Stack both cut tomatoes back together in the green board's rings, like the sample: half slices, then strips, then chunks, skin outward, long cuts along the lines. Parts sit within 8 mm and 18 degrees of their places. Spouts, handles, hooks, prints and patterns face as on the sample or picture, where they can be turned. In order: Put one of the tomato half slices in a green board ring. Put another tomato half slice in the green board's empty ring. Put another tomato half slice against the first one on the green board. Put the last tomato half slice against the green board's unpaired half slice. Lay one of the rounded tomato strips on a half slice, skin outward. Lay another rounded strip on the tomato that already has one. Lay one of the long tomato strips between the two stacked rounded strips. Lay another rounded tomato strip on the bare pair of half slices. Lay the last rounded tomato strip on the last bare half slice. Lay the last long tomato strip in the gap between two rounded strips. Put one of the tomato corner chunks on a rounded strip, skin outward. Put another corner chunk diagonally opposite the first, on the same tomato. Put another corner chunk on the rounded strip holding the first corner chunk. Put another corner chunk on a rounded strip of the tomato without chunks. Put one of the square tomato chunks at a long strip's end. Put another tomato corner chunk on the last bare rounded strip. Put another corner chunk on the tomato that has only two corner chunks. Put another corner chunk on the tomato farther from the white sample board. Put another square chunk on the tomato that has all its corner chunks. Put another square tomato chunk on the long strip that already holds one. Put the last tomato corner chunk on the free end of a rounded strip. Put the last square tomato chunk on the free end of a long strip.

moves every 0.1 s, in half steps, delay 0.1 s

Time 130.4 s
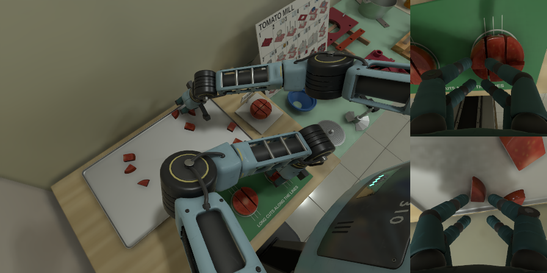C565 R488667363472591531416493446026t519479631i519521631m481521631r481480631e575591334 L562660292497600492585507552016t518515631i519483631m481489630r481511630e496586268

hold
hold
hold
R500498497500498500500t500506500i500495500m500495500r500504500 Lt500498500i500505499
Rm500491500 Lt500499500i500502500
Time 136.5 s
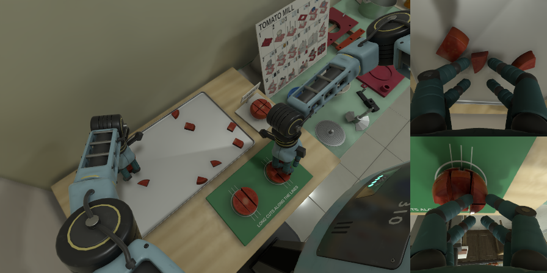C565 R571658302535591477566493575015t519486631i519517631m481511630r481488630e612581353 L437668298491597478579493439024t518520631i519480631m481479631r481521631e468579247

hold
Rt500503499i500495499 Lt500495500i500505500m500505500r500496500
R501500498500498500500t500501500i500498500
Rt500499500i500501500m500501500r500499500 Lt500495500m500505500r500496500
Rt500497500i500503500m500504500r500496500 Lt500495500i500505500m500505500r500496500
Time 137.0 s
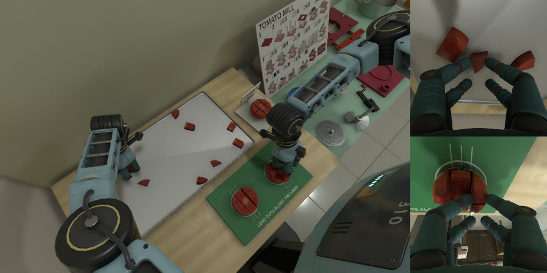C565 R571658302535591478566493575016t519485631i519518632m481511630r481488630e612581353 L437668298491597478579493439017t518516631i519483631m481483631r481518631e468579246

R501496498t500495499i500505499m500506500r500494500e496494502 Lt500499500i500500499m500505500r500496500
R501490498t500491500i500509500m500510501r500491501e498490503 Li500499500r500496501
R501476498t500493500i500505500m500509501r500492501e499486504 Lt500497499i500503499m500501500r500499500
R500462500502502501500t500496500i500502500m500507501e502478507 Lt500495498i500507498m500503498r500497498
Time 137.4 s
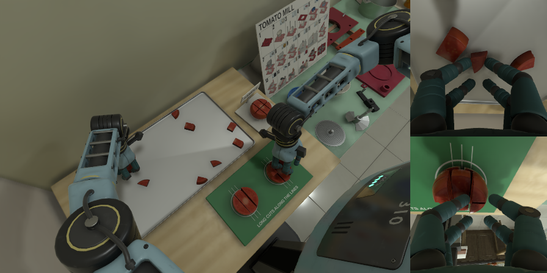C565 R571658302535591478565493575029t519479631i519523631m481517630r481481630e611580353 L437667298491597478579493439017t518515632i519482631m481488631r481514631e468579246

R490456503506510502500e502480507 L501496498r500498498
R477460511512522501500 L502490497
R453468523520544503500r500499500 L502476497t500496499
R431476533526562505500m500501500 L505460496500498500500
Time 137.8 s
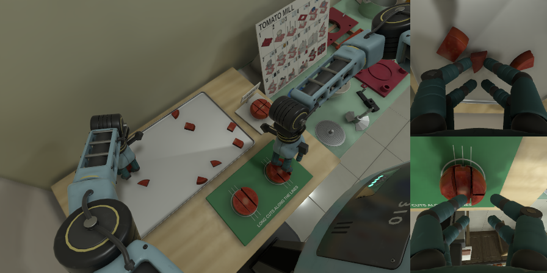C565 R569651303533592479571491570032t519477631i519524631m481522631r481478631e612577354 L437667298491597478579493439014t518514631i519483631m481490629r481512629e468579246

R412486542532578507500 L520442493501494498500
R404492546533588509500 L544428488503486500500
R401496546533594512500 L583428479503474500500e465446449
R400498548529596514500 L620438469506462499500e467452443
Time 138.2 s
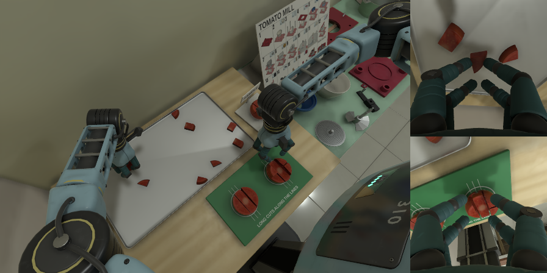C565 R554649310521596484594484531032t519476631i519524631m481523631r481477631e608576354 L441658297492597478582494443014t518514631i519483631m481490629r481512629e464573242

R400498548525598516500 L649456461504452498500e475464449
R399500549521598518500 L664470457504446498500
R399506549517598520500 L672484456502444497500
R397512548515598521500 L675492455502442497500
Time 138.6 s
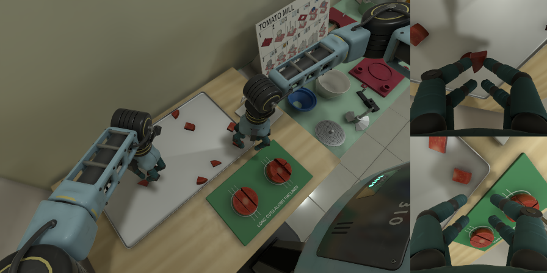C565 R539649317508599489598490482032t519476631i519524631m481523631r481477631e603576354 L461651292496598480592496462014t518514631i519483631m481490629r481512629e459566233

R399520549511598523500 L675500455501442496500
R399526549508600526500 L673504454501442496500
R399530549504598528500 L675506455499442494500
R399532549500598530500 L676508454499442494500
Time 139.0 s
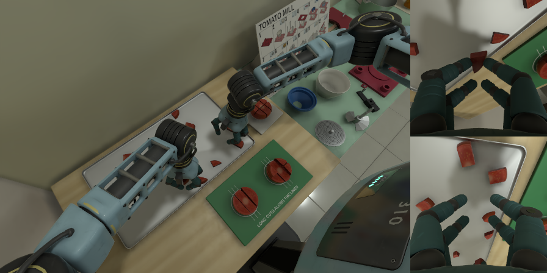C565 R520652326491600497569504427032t519476631i519524631m481523631r481477631e597580351 L492651284504598482600495497014t518514631i519483631m481490629r481512629e458567231

R399532549495598531500e460532473 L676508454498444496500e519532541
R399532549491596533500 L675510455496444495500
R403526547488592533500 L671510457496444495500
R410522545488586533500 L663508459496448495500
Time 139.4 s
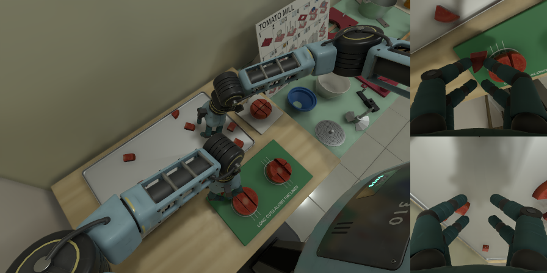C565 R502658335475597503519508402032t519476631i519524631m481523631r481477631e590585347 L520652277511598483596494528014t518514631i519483631m481490629r481512629e461572236

R423514537487574530500 L638504465496456495500
R440508528489558524500 L609502471496466495500
R464504515493536517500 L566500482
L534500491
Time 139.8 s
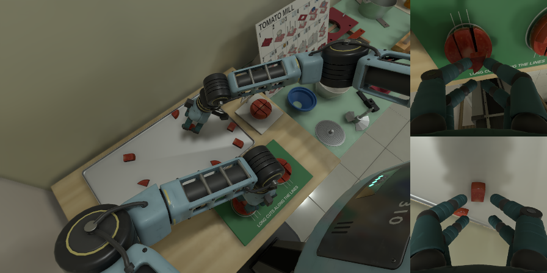C565 R490660341463592509478501402032t519476631i519524631m481523631r481477631e585590342 L542653272517597485586493550014t518514631i519483631m481490629r481512629e467580245

hold
R500500500
hold
hold
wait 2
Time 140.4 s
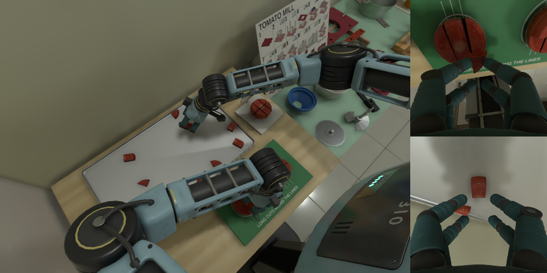C565 R488660342461591510474499403032t519476631i519524631m481523631r481477631e584590341 L544653272518597485585492552014t518514631i519483631m481490629r481512629e469582246

L501500498
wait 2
R498516499 L501512498500498500500
R498530499502498501500 L500522497
R498538499 L500528497
R500534500 L501526498
R501524498 L501520498
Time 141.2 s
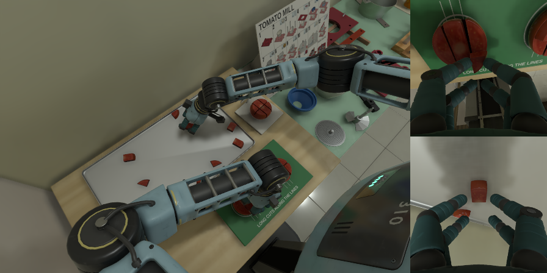C565 R488664342461591510474500403032t519476631i519524631m481523631r481477631e583592340 L544656271518597485585492553014t518514631i519483631m481490629r481512629e469583246

R502516497 L501514498
L501508498
R501502498
hold
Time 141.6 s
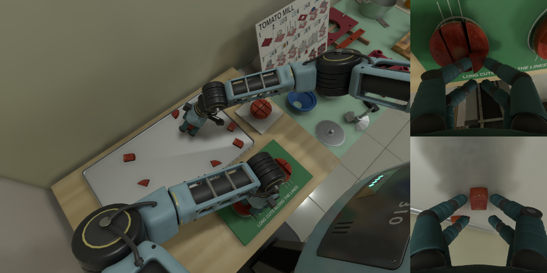C565 R488667342460591510475500403032t519476631i519524631m481523631r481477631e582593338 L544659271518597485585492553014t518514631i519483631m481490629r481512629e470584245

hold
Rt500505500i500494500m500495500r500505500 Lt500497499i500505499
L503500500500498500500t500499500i500502500
Rt500505500 Lt500501500i500499500m500499500r500501500
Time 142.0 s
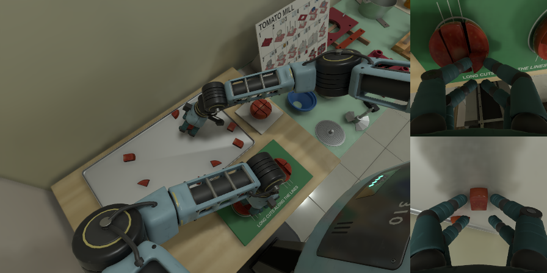C565 R487667342460591510475500403030t519477631i519523631m481523631r481477631e582593338 L544659271518597485584492553014t518514631i519483631m481490629r481512629e470584245

Rt500505500i500494500m500495500r500505500 Lt500503500i500497500m500496500r500504500
Rt500501500i500499500m500496500r500504500 L501496498t500505499i500495499m500494500r500506500
Rt500499500m500496500r500504500 L501492498t500507500i500494500m500492501r500506501
R501496498t500503499i500494498m500497499r500503499 L501476498t500505500i500498500m500493502r500505502
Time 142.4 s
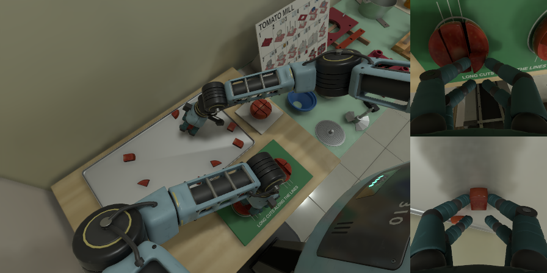C565 R487667342460591510475500403021t519482631i519519632m481517631r481483631e582593338 L544659272518597485584492554020t518517631i519481631m481488629r481514629e470585245

R501492498 L500462497t500502500m500494501r500504501
R501476498t500505499i500493498m500498499r500502499 L494456501499496502500m500496501r500503501
R504460498501498498500 L486460505499490502500
R516440492504486495500 L474468511498482503500
